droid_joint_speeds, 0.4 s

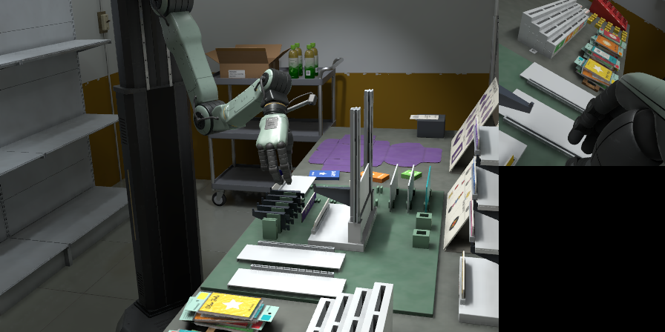R joints -4 21 101 -27 -92 53, 688 -37 186, 14 8 -99, 59 -81 2, 15, tips 19 39 148, 31 73 150, 8 73 150, -13 49 79. Torso joints 717. Base. Camera 1916 -995 705, -79 54 -30, 58 81 -5

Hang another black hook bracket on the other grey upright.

[0.16, -0.51, 0.37, 0.19, 0.27, 0.01, 0.87, 0.000, 0.000, 0.000, 0.000, 0.000, 0.000, 0.000, 0.000, 0.000, 0.000, 0.000, 0.000, 0.000, 0.000, 0.000, 0.000]
